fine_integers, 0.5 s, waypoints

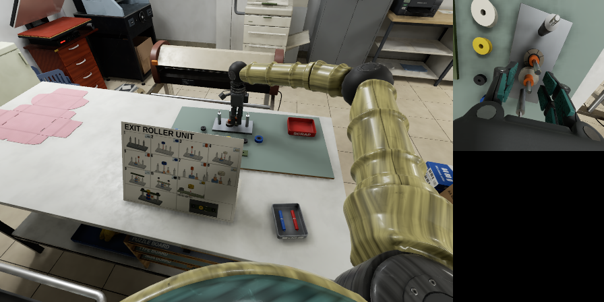R 888 -431 73, 0 0 -100, 85 -53 0, 51. Base. Head -24 46. Camera 124 -34 719, 64 -28 -72, -41 -91 0
88781,-43136,7267,-27506,-15152,-33,5125,0,0,0,-4215,7989

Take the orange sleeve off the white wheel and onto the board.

88808,-43169,7247,-27542,-15170,66,1275,-5,0,-3,-4199,7985
